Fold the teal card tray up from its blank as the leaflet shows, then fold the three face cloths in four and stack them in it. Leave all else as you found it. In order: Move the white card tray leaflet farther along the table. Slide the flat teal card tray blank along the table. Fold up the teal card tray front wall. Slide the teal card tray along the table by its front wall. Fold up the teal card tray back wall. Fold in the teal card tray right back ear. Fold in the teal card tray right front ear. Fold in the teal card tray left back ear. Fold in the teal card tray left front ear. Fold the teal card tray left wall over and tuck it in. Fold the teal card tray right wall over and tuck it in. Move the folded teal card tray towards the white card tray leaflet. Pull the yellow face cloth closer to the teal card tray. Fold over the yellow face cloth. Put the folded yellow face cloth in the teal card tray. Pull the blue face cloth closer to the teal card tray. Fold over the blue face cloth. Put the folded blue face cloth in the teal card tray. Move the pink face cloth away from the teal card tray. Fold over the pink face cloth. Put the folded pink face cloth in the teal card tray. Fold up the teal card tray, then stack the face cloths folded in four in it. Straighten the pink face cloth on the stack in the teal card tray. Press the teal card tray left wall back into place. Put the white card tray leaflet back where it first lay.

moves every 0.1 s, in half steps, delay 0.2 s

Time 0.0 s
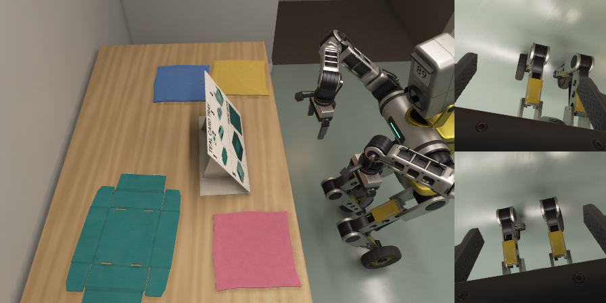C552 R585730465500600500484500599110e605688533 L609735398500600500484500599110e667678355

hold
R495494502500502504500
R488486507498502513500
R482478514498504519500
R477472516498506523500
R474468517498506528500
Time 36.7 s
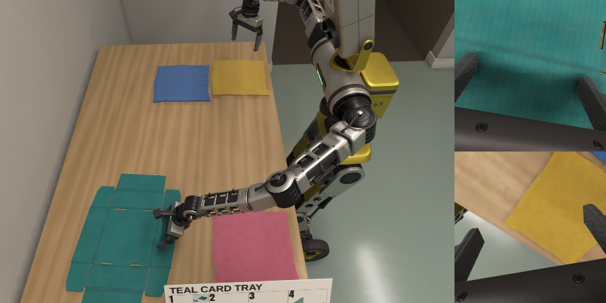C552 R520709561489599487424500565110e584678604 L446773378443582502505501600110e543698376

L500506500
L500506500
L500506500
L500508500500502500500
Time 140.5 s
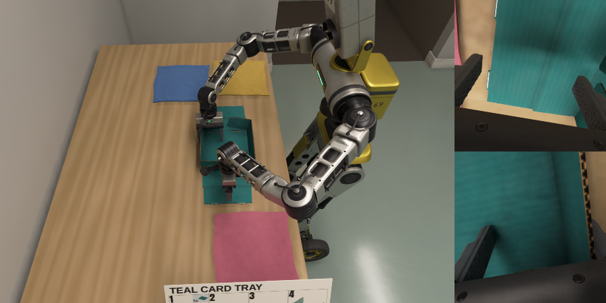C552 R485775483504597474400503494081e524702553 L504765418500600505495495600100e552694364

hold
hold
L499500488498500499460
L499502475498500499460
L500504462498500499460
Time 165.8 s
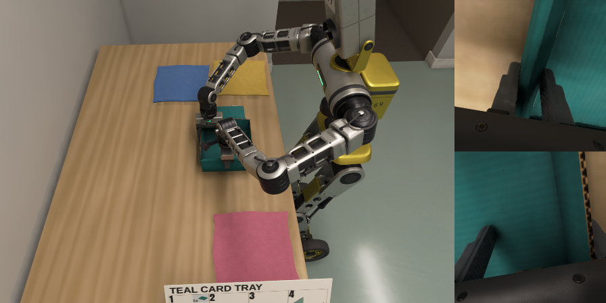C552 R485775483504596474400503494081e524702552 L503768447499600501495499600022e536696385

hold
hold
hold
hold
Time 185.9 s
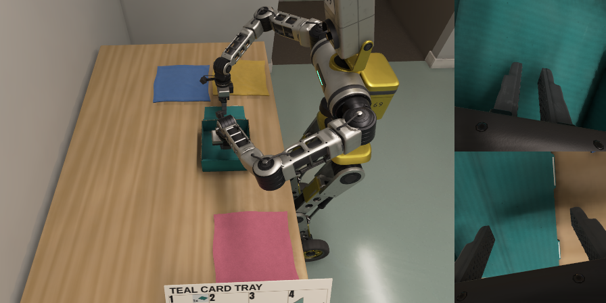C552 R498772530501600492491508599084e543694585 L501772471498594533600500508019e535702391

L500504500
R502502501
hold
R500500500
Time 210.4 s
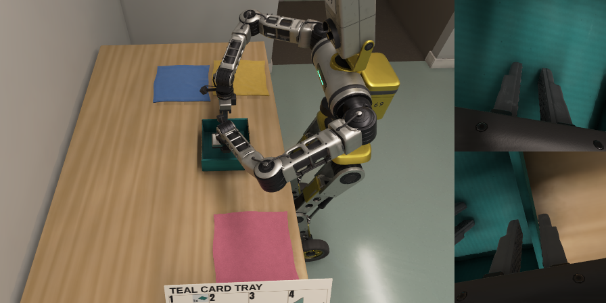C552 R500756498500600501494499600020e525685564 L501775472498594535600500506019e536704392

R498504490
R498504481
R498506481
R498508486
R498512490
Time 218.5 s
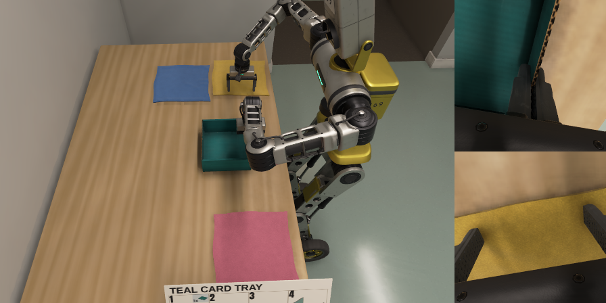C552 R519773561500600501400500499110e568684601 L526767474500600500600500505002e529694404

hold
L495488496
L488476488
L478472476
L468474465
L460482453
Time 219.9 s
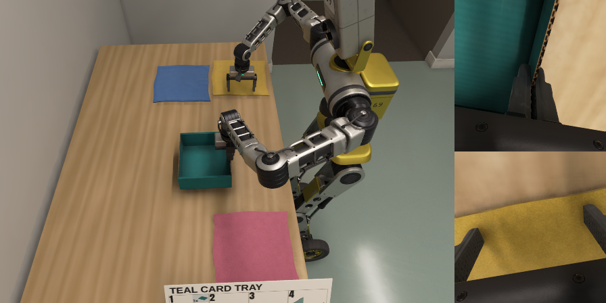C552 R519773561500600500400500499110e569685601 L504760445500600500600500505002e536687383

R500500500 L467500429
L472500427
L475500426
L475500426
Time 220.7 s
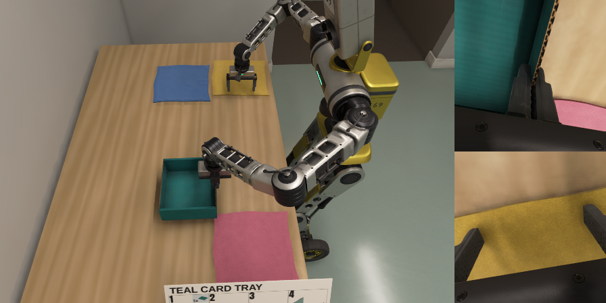C552 R519773561500600501400500499110e568684601 L492759412500600500600500505002e546685369

L483504423
L485506424
L488508428
L491516438
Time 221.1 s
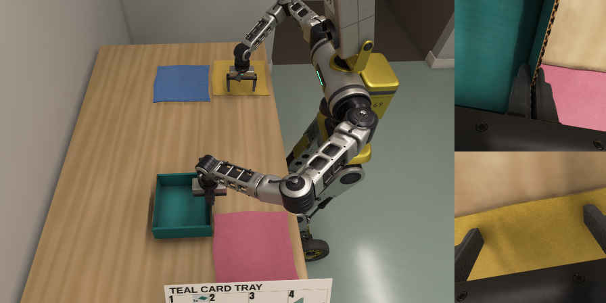C552 R519773561500600501400500499110e568684601 L488761395500600500600500505002e550686364

L494524453
L497524470
L499518484
L498510495
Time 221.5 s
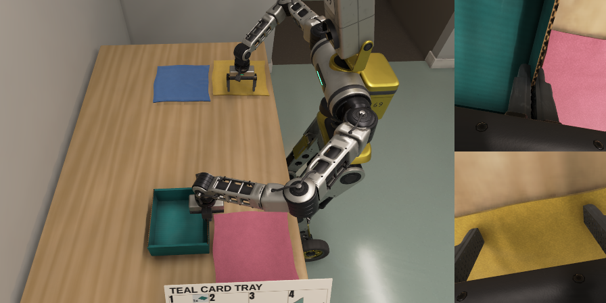C552 R519773561500600501400500499110e568684601 L487765384500600500600500505002e552689363

L498504499
Le497492501
hold
hold
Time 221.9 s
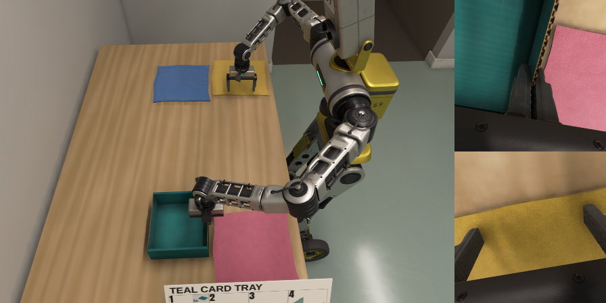C552 R519773561500600501400500499110e568684601 L487767383500600500600500505002e552688363

L500484500500500500540
R500502500 L501466503500500500540
R500504500 L501448507500500500522
R500504500 L500438513
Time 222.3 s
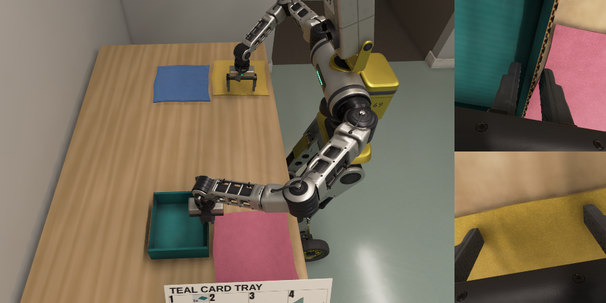C552 R519773561500600500400500499110e568684601 L487763383500600499600500505042e552687363

R500504500 L503442530
R500506500 L509458551
R500506500 L512474563
R500504500 L512484568e485488513
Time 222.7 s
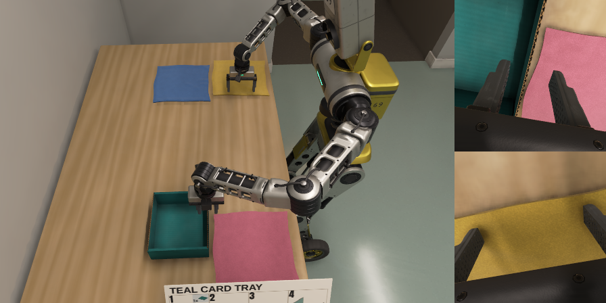C552 R519774561500600500400500499110e568685601 L488751390500600499600500505044e553682362

R500504500 L513494570e481490517
R500504500 L511498570
R502504501 L508500557
L505500540
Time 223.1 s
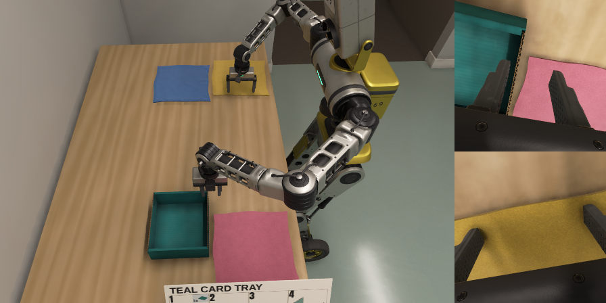C552 R519775561500600500400500499110e567684600 L490749406500600499600500505044e549681366

R500502500 L504500520
hold
L500500500
hold
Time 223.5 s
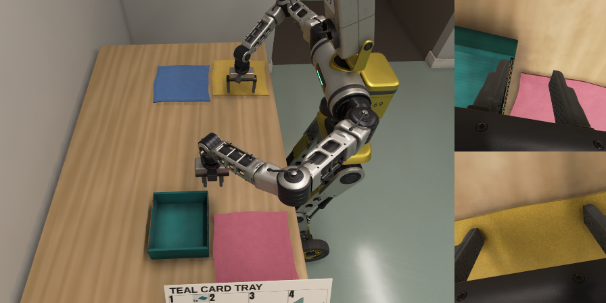C552 R519775561500600501400500499110e567685600 L491749411500600499600500505044e547681368

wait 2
R500502500
hold
R500504500
hold
R501502498
R502502492
R501504483
R501504470
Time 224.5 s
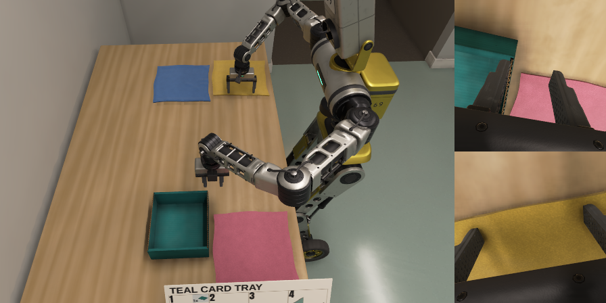C552 R519775561500600501400500499110e567685600 L491749411500600500600500505044e547681368

R503502457
R501504445
R502504439
R503504437
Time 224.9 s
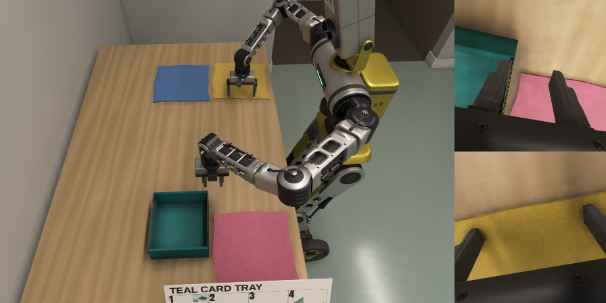C552 R519776552500600501400500499110e562686598 L491749411500600500600500505044e547681368

R502504444
R503504455
R502504468
R502504481
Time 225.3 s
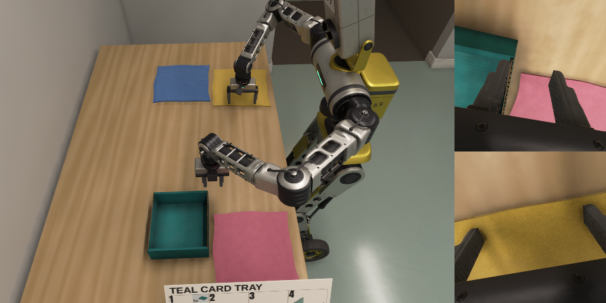C552 R520776541500600501400500499110e554688594 L491749411500600500600500505044e547681368

hold
hold
hold
R502504490
R502504477
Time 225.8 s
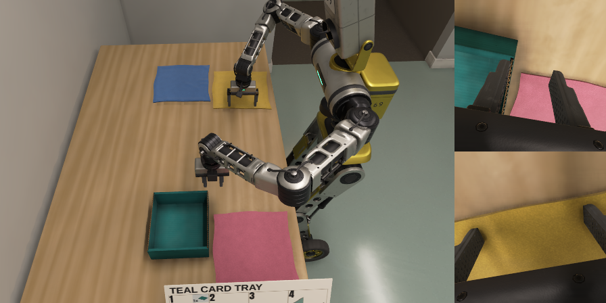C552 R520776538500600501400500499110e553688593 L491749411500600500600500505044e547681368

R502504459
R503504442
R505504429
R505504418498498499500
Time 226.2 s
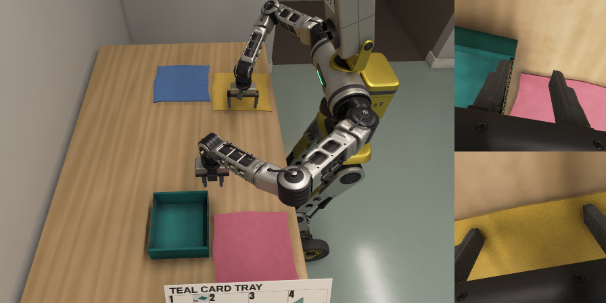C552 R520776532500600501400500499110e548690589 L491749411500600500600500505044e547681368

R503504413
R503504413
R505504414
R503504413
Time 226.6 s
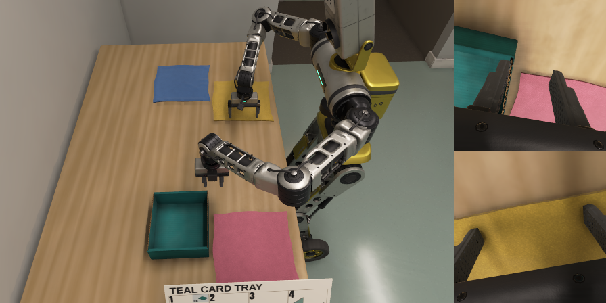C552 R521776515500600500400500498110e536695578 L491749411500600499600500505044e547681368

R503504413498498499500
R506504412
R504502411
R502502412
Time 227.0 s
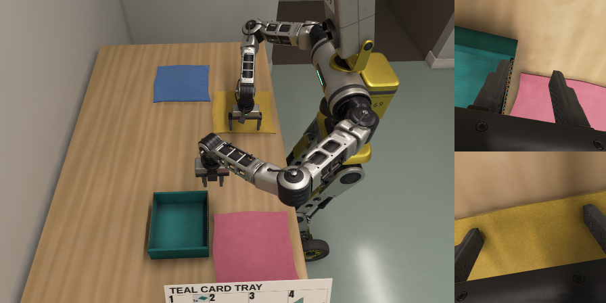C552 R522776496500600500400500498110e528699563 L491749411500600499600500505044e547681368

R501504414499498502500
R499504413
R494502413498498499500
R490502413
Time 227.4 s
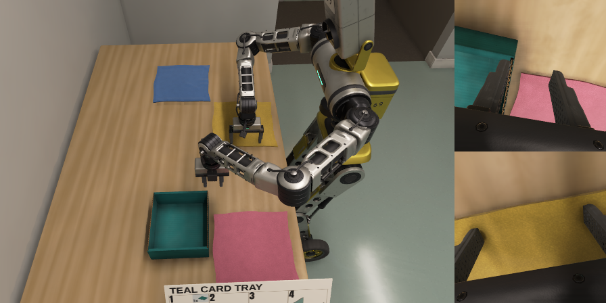C552 R523776478500600500400500497110e522703545 L491749411500600499600500505044e547681368

R487504414
R487504414500498500500
R487502421
R489502430
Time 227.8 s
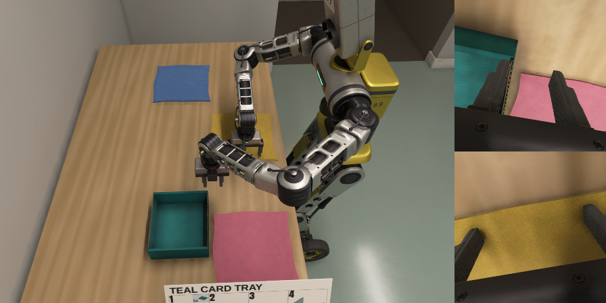C552 R520776459500600500400500496110e522705527 L491749411500600499600500505044e547681368

R491504445497498501500
R494504462
R496502476
R497504488
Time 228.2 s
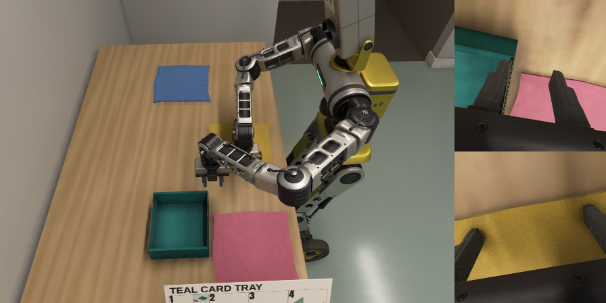C552 R518776446500600500400500495110e523706516 L491749411500600499600500505044e547681368

hold
hold
R499488502500500500500 L499502506
R496474509 L499506515
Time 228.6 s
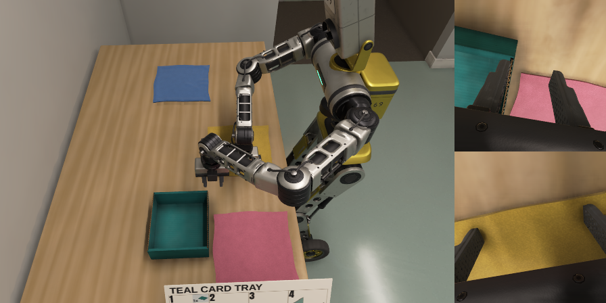C552 R518776444500600500400500495110e524706514 L491749411500600499600500505044e547681368

R488464525 L501508527
R478464543 L500512533
R466470557 L502516538
R459480569 L501520540
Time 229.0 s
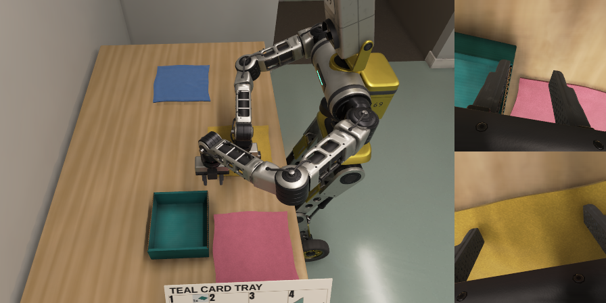C552 R516770448500600500400500495110e521703520 L491750415500600500600500505044e544682370

R454488574 L500522542
R454492574e497482563 L501524540
R456496574 L502526538
R458498575 L503528537e484508525
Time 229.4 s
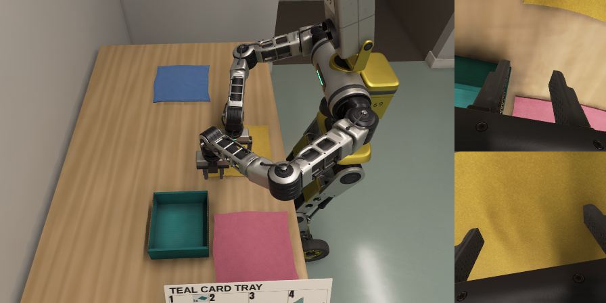C552 R507765463500600499400500495110e520699535 L491755424500600500600500505044e540685375

R460502576 L502530534
R462508577 L501532531
R465514579 L501534531
R468516578 L502534529
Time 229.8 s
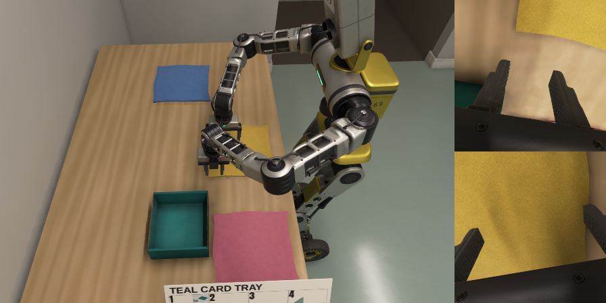C552 R497765479500600499400500495110e522698548 L491761432500600499600500505044e537688381

R470518568 L502532523
R476516555 L502528519
R483514541 L500520513
R490510526 L500514509
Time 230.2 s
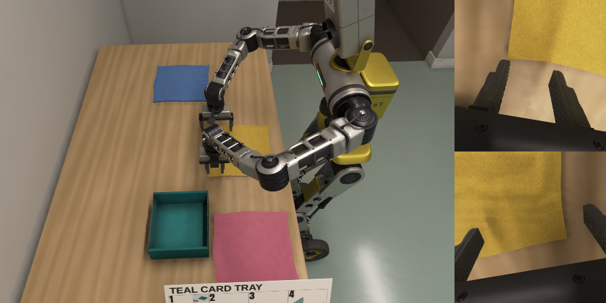C552 R490769495500600499400500495110e525698557 L491768438500600500600500505044e535692386

R496504514
hold
R500500500
hold
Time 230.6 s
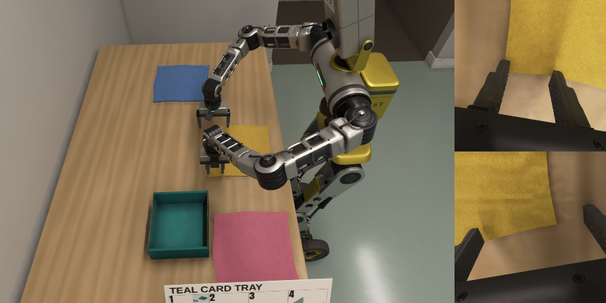C552 R488771500500600499400500495110e526699560 L491771440500600500600500505044e535693387

R500502500500500500460 L500500500
R500506500500500500460 L500506500
R500512500502500501460 L500510500
R500518500502500501474 L499516502
R500522500e498504495 L499520502
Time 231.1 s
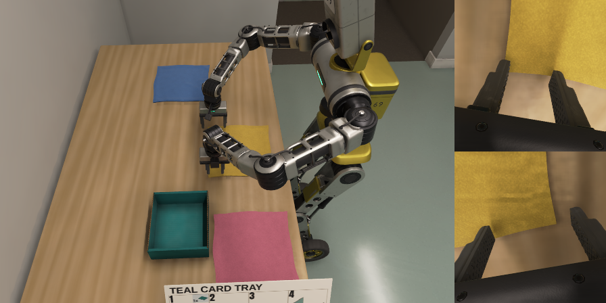C552 R488772500500600500400500495070e526699559 L491772440500600500600500505044e535694387

R500520500 L499518502
R500514500 L499514502502500501500
hold
L500504500
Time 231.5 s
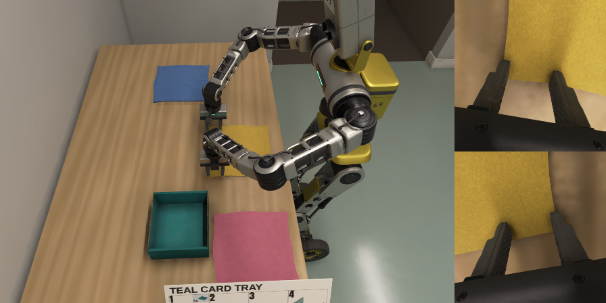C552 R488776500500600500400500495044e526700558 L491775440500600500600500505044e535696388

hold
hold
R500506500500500500492 L500504500500500500492
hold
R500508500 L500506500500500500492
